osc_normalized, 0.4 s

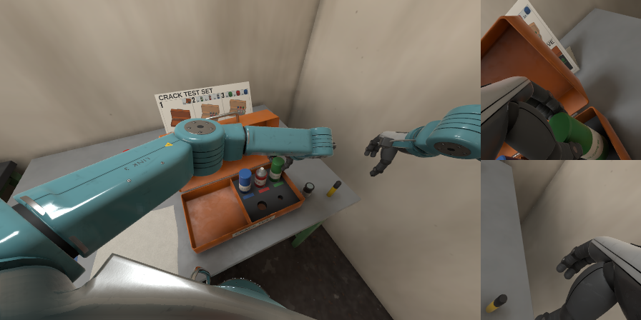R 529 -286 1043, 0 0 -100, 99 -12 0, 66, tips 15 6 124, 21 87 126, 4 88 125. L 545 -23 944, 1 3 -100, -69 -72 -3, 36, tips 16 -20 124, 21 -71 125, 4 -71 125. Base. Head 14 49. Camera 129 19 1406, 64 16 -75, 25 -97 0

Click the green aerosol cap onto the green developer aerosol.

[0.000, 0.000, 0.000, 0.000, 0.000, 0.000, -0.39, 0.000, 0.000, 0.000, 0.000, 0.000, 0.000, 0.000, 0.000, 0.000, 0.000, 0.002, 0.006, 0.000, 0.000, 0.000, 0.56, 0.000, 0.000, 0.000, 0.000, 0.000, 0.000, 0.000, 0.000, 0.000, 0.000, 0.000, 0.000, 0.000, 0.000]
